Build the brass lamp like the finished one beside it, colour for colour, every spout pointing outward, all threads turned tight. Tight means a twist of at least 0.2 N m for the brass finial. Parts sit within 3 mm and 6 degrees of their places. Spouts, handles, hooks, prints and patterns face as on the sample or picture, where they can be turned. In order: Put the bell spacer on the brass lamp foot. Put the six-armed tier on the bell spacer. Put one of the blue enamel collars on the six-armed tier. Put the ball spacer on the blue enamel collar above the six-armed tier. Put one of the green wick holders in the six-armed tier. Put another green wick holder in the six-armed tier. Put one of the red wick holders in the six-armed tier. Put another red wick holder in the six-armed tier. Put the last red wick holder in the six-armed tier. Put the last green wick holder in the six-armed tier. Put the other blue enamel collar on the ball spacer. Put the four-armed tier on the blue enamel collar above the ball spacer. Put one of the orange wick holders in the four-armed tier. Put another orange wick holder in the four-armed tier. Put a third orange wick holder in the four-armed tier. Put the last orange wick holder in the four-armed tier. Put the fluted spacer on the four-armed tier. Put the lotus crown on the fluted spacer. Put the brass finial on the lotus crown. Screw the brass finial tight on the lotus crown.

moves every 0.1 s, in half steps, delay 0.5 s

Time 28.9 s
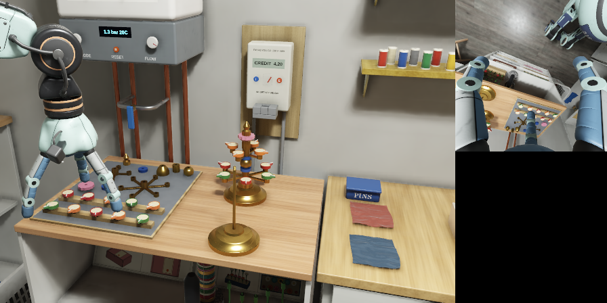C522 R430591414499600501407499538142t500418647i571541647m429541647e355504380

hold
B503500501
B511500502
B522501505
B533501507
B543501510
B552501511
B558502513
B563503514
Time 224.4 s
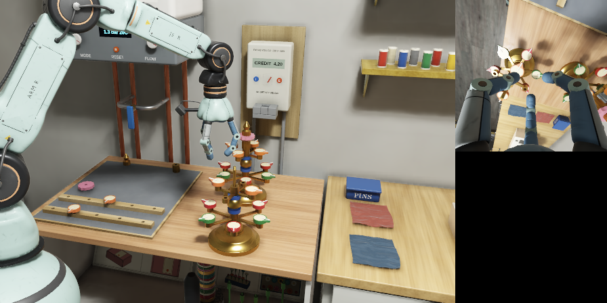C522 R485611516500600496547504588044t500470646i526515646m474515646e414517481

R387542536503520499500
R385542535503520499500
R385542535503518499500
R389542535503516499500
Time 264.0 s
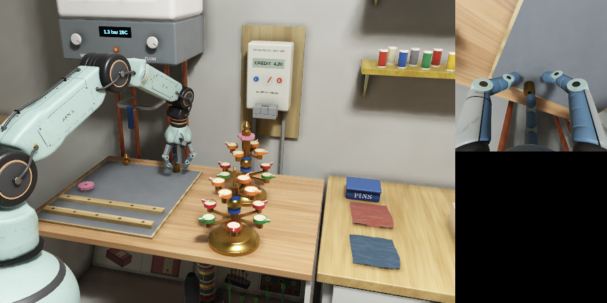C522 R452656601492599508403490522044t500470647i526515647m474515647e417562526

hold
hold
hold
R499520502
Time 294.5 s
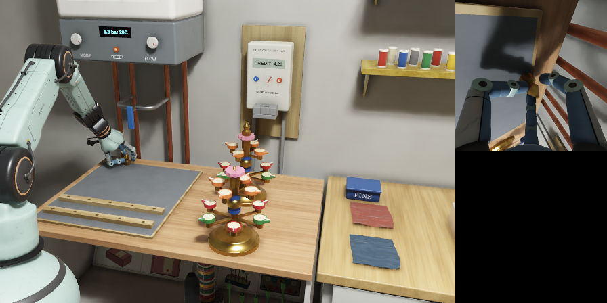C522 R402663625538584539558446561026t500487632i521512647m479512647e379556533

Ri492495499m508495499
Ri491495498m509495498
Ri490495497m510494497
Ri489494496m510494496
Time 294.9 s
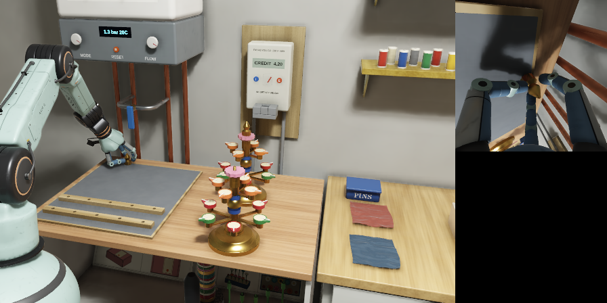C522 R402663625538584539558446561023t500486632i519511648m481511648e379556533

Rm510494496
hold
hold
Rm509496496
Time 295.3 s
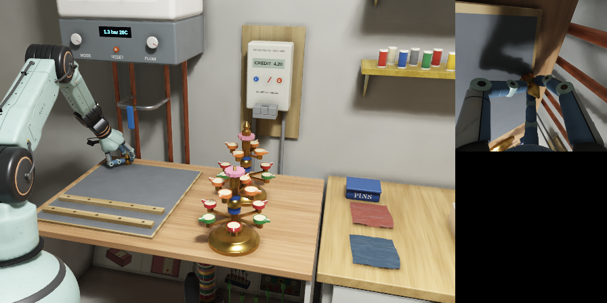C522 R402663625538584539558446560013t500485632i513507648m488507648e379556533

hold
R499504496
R499500477500506500500
R501494454500512500500
R504488432497518501500
R508482418497526501500
R514480414497532501500
R521480418499536502500
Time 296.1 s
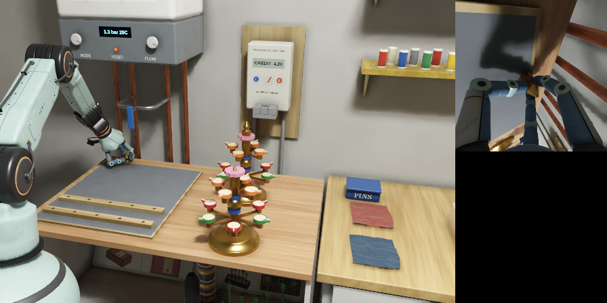C522 R402663625538584539558445560011t500485632i512506648m489505648e379556533

R534480423500538500500
R544482430498536499500
R551484441499530497500
R553486455501522498500
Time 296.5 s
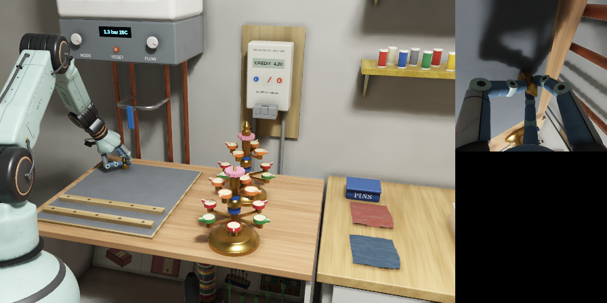C522 R403661611542584534566446553010t500484633i511504648m489504648e378548528

R548488470501516498500
R538490481501510498500
R520496490498506499500
hold
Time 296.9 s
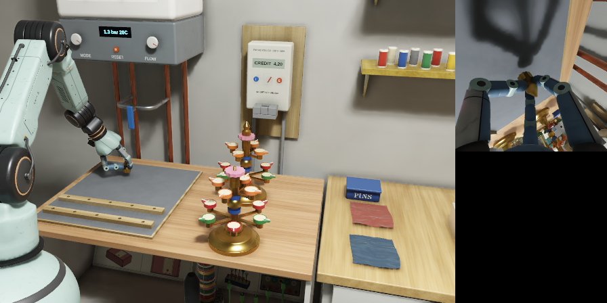C522 R410657595549584522577446534010t500484633i511504648m489504648e380540523

hold
hold
hold
hold
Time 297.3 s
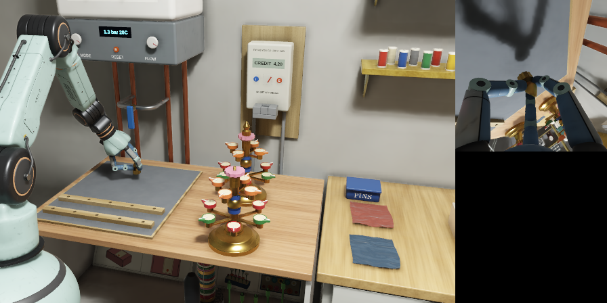C522 R420654587552584516580445524010t500484633i510505648m490504648e384537520

hold
R500520500499500504500
R502538501498500506500
R502534501499500504500
R500522500
R500514500
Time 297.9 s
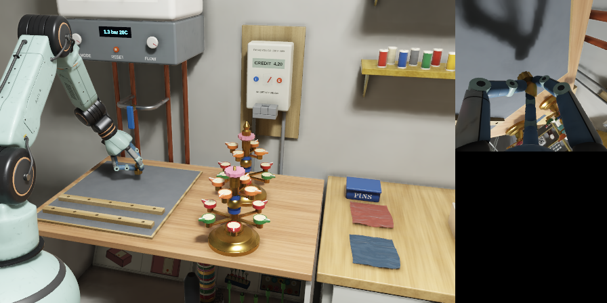C522 R421654587553584515581445523010t500484633i510505648m490504648e384537520

R500512500
hold
hold
hold
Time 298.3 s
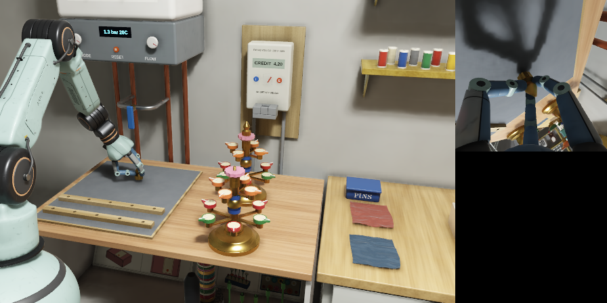C522 R421660587550585514582448524010t500484633i510505648m490504648e385540523

Rt500501500i507504500m493504500
R500500500t500501500
Rt500499500
Rt500499500i507504499m493504499
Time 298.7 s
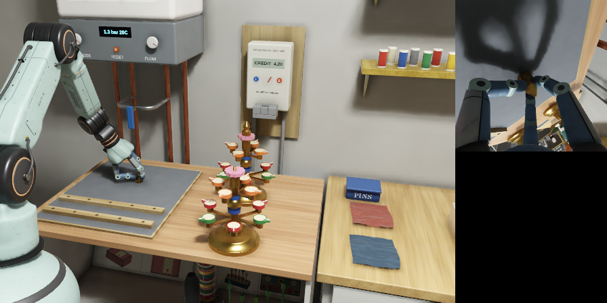C522 R421662587550585514582448524010t500484633i510505648m490504648e385541524

Ri506503500m493504500
Ri504503500m495503500
Rt500501500i502502500m497502500
hold
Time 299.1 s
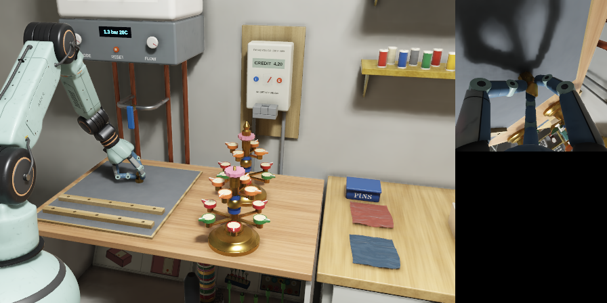C522 R421662587550585514582448524017t500485633i515507648m485507648e385541524

hold
R475490492m500501500
R453476484497496503500
R461466483485484518500
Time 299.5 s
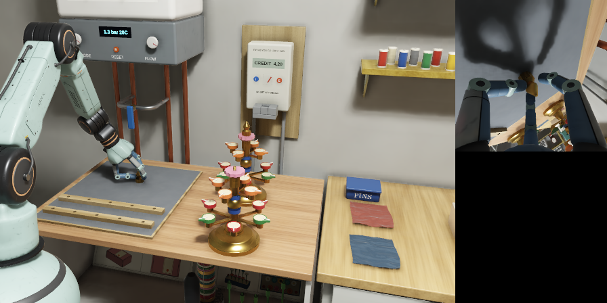C522 R421662587550585514582448524027t500484633i521511647m479511647e385541524

R483462488475472532500
R497472497481476525500
hold
R499500502499498504500
R500500500
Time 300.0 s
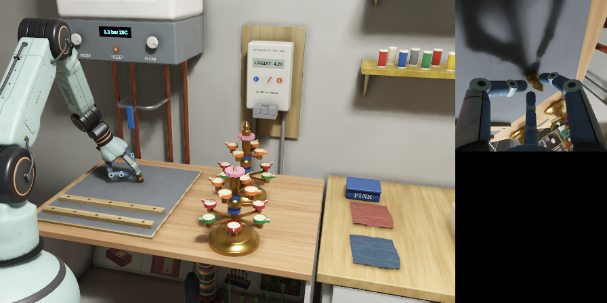C522 R414659584548587514582450527027t500484633i521512647m479512647e383539522

hold
hold
hold
Rt500498502i502502500m498501500
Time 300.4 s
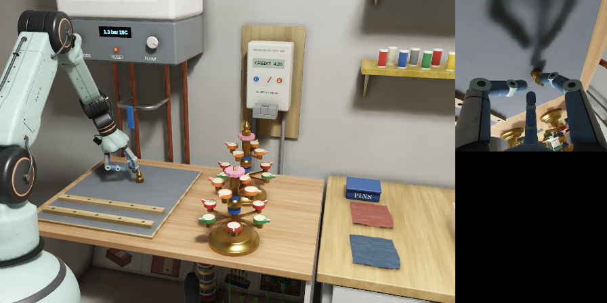C522 R413655583534594509584466542027t500484633i521512647m479512647e386534518

Rt500485511i513508504m487508504
Rt500461517i530518504m470518504
Rt500446513i539523501m459524501
Rt500452504i538522496m462522496
Rt500470497
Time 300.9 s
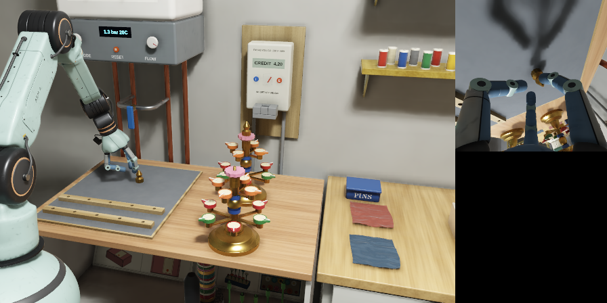C522 R413655583533594509584466542027t500484633i521512647m479512647e386534518

Rt500486496
Rt500494498
hold
hold
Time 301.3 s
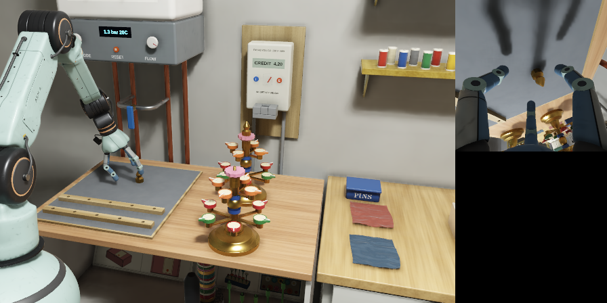C522 R413655583533594509584466542106t500440651i553530652m446531652e386534518

R505498497499498502500t500507501i494497500m506497500
R508498494497496503500t500513500i490494500m510494500
R511498493496494505500m509494500
R510498495496494507500t500509499i492495499m509495499
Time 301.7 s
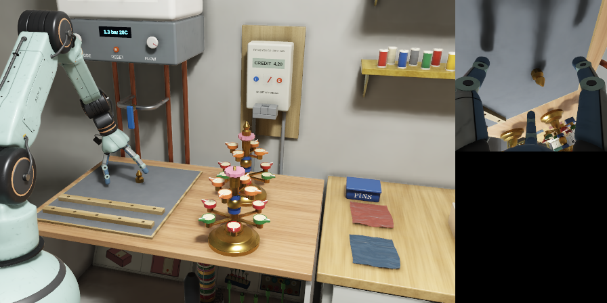C522 R413655583533594509584466542142t500418647i570541647m429541647e386534518

R511496493496494507500t500506499i492495499m509495499
R511496493496494505500t500505500i491495500m509495500
R511498493498494506500t500505500i490494500m510494500
R510498495498494506500t500507500i490494500m511494500
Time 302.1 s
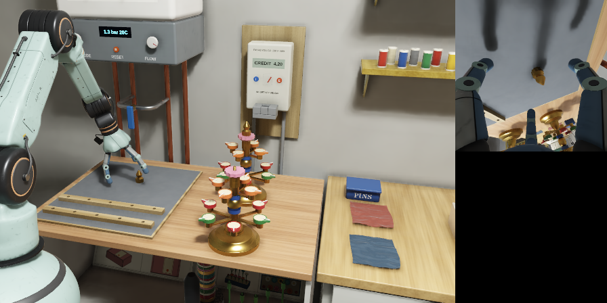C522 R414655583531595509584468544130t500427647i563536648m437537647e387534517

R509498497496494507500t500508500i490494500m510494500
R509498499495492509500t500508500i490494500m510494500
R508498503495492509500t500508500i490494500m510494500
R509496505495492509500t500508500i490494500m510494500
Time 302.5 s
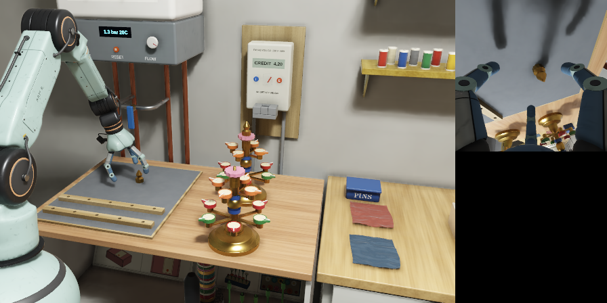C522 R416654581526596507583474549109t500435647i553531647m447530647e389533516

R509496505495490509500t500509500i490495500m509495500
R509496505497490509500t500511500i495498500m505497500
R509496505496492511500t500512500i496498500m504498500
R509496505494492511500t500508500i499499500m501500500
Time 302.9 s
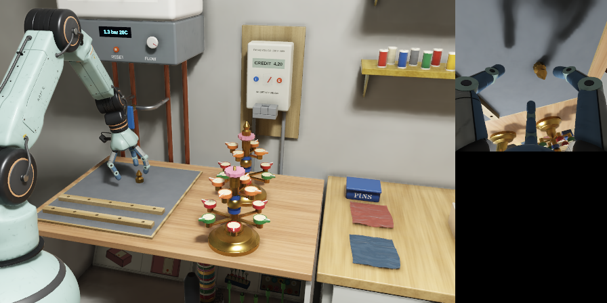C522 R418654581520598506581480554084t500444647i541524647m459523647e391533516

R506498506495490509500t500505499i490494497m510494497
R504498508497492508500t500504500i499499500m501500500
R503498509498494506500t500507499i492495498m508495498
R501500509498496506500t500502500i504502501m496502501
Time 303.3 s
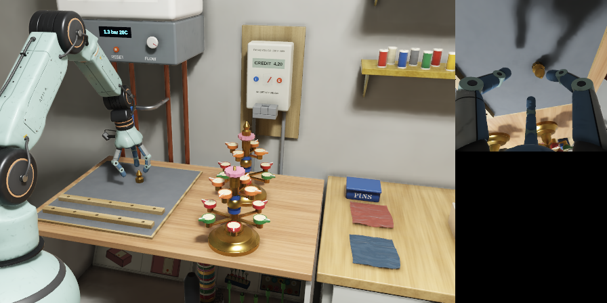C522 R419653582513599504579487560062t500456647i532519647m468518647e394534516

R499500508499496504500
R499500508499496504500
R499498508499496504500
R499498508499496504500
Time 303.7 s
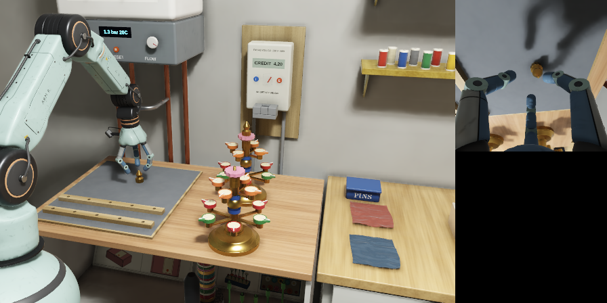C522 R420652583506600502575494565049t500464646i527516646m473516646e396536517

R499498510499496504500
R499500508499496504500
hold
R499500502
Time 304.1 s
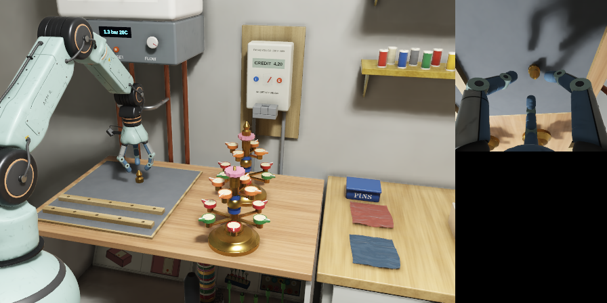C522 R420652585503600501573498568052t500465646i530517646m471517646e397538518

hold
hold
hold
hold
